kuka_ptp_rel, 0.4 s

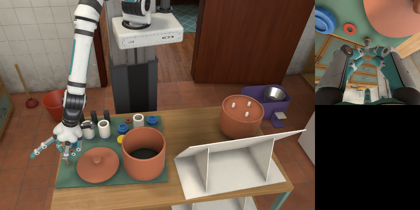R joints 35 55 91 -37 21 35, 555 -415 84, 11 -34 -93, 79 -54 29, 88, tips 0 -20 146, 20 -7 147, 11 15 147, -69 95 129, -18 -6 147. Torso joints 855. Base. Camera 1265 -246 922, -71 21 -67, 28 96 1

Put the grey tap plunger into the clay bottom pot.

PTP_REL {A1 0.04, A2 3.29, A3 -1.52, A4 -3.03, A5 -1.37, A6 3.18}
GRIP(88.2)
